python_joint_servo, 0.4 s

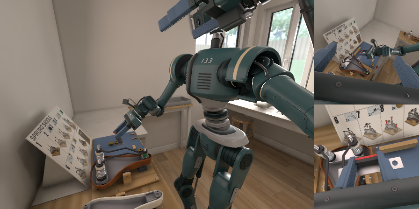R joints 23 23 -49 122 -9 -87 -127, 481 -98 162, 79 -1 -61, -1 -100 1, 39. L joints 47 59 14 118 -58 87 -10, 348 245 549, 37 -87 -33, -92 -38 -3, 110. Torso joints 483. Base. Camera 538 553 480, -36 -89 -28, -92 38 -2
right.servo_j([0.407, 0.393, -0.852, 2.129, -0.157, -1.523, -2.225])
right.gripper.move(0.039)
left.servo_j([0.821, 1.024, 0.245, 2.056, -1.016, 1.519, -0.168])
left.gripper.move(0.110)
torso.move(0.483)
base.move(0.000, 0.000, 0.000)

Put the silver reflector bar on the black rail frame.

right.servo_j([0.547, 0.152, -0.907, 1.884, -0.207, -1.544, -2.234])
right.gripper.move(0.028)
left.servo_j([0.819, 1.023, 0.246, 2.057, -1.016, 1.518, -0.168])
